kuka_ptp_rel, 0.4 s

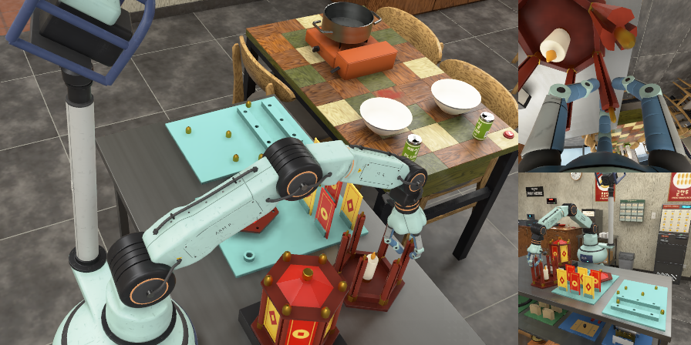R joints 5 50 62 -13 54 36, 679 -109 977, 15 -20 -97, 80 -54 24, 24, tips 0 -18 146, 18 11 146, -19 11 146. Torso joints 312. Base. Camera -242 -743 2186, 40 60 -69, 87 -49 8

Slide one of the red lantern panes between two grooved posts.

PTP_REL {A1 0.01, A2 -0.39, A3 -0.13, A4 0.09, A5 0.51, A6 -0.16}
GRIP(31.7)
SET_thumb({thumb_x 0.0, thumb_y -2.3, thumb_z -0.1})
SET_index({index_x 1.2, index_y 0.4, index_z 0.0})
SET_middle({middle_x 0.3, middle_y -0.7, middle_z -0.1})
